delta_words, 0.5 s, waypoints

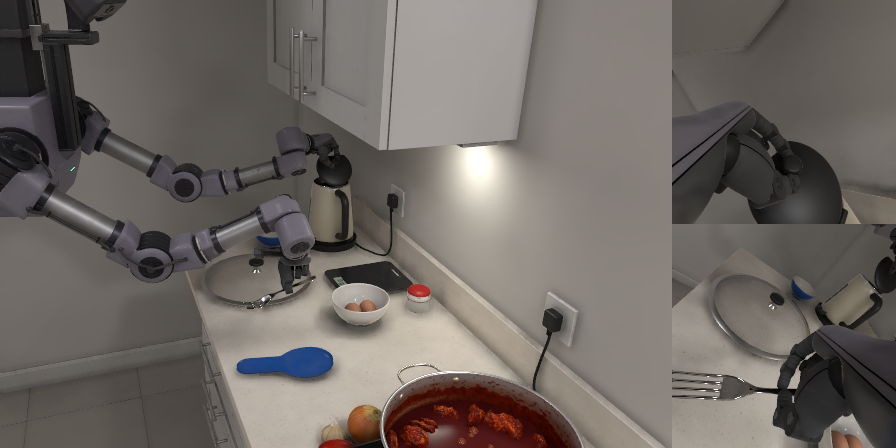R -98 725 1288, 0 100 0, -11 0 99, 0, tips 15 37 108, 21 52 109, 5 44 68, -12 41 61, -27 39 55. L 8 543 1789, 40 82 41, -31 54 -78, 6, tips 16 -32 124, 22 -61 125, 5 -45 63, -12 -43 56, -28 -40 51. Base. Camera 830, 1 39 92, 100 -3 0

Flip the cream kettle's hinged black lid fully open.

R right 1 up 1 tipaway 0 open 1t501505497i500498499m500500499r500500499l500500499 L right 10 up 6 near 24 tipaway 19 tipleft 7 close 6t501484495i499514495m500500500r500501500l500500500 B500500500
